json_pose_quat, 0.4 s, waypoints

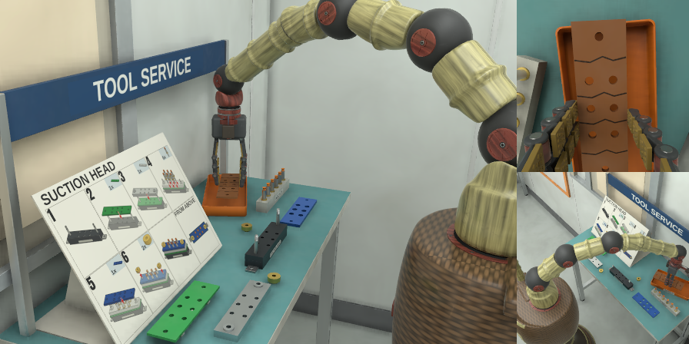R 744 -273 71, -2 1 -100, 90 43 -1, 55. Base. Camera 45 985 605, 41 -85 -34, -90 -44 3
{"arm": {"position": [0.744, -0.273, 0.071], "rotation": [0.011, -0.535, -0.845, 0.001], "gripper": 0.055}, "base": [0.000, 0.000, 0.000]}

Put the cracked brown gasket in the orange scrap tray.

{"arm": {"position": [0.767, -0.294, 0.064], "rotation": [0.004, -0.522, -0.853, -0.001], "gripper": 0.048}}
